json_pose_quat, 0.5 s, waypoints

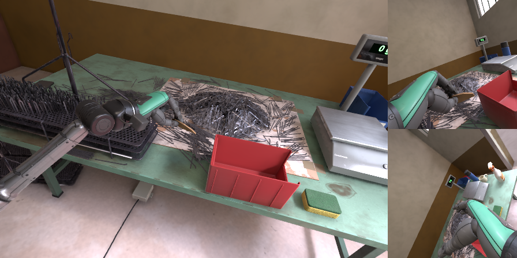R 400 -315 584, 81 59 -6, 54 -78 -31, 96, tips 15 -12 123, 21 106 124, 4 106 125, -13 107 122, -28 104 102. L 576 -5 203, 45 -49 -75, -80 15 -58, 0, tips 14 -38 123, 24 -50 125, 6 -53 125, -10 -42 56, -22 -41 51. Camera 120 -131 537, 79 13 -60, 24 -96 11
{"right": {"position": [0.400, -0.315, 0.584], "rotation": [0.314, -0.720, -0.113, -0.609], "gripper": 0.096, "thumb": [0.015, -0.012, 0.123], "index": [0.021, 0.106, 0.124], "middle": [0.004, 0.106, 0.125], "ring": [-0.013, 0.107, 0.122], "little": [-0.028, 0.104, 0.102]}, "left": {"position": [0.576, -0.005, 0.203], "rotation": [0.039, -0.549, 0.757, -0.352], "gripper": 0.000, "thumb": [0.014, -0.038, 0.123], "index": [0.024, -0.050, 0.125], "middle": [0.006, -0.053, 0.125], "ring": [-0.010, -0.042, 0.056], "little": [-0.022, -0.041, 0.051]}}

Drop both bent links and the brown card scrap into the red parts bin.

{"right": {"position": [0.401, -0.315, 0.584]}, "left": {"position": [0.586, -0.129, 0.205], "rotation": [-0.069, -0.536, 0.778, -0.321], "thumb": [0.016, -0.049, 0.120], "index": [0.021, -0.041, 0.122], "middle": [0.006, -0.047, 0.122], "ring": [-0.010, -0.043, 0.055], "little": [-0.021, -0.041, 0.052]}}
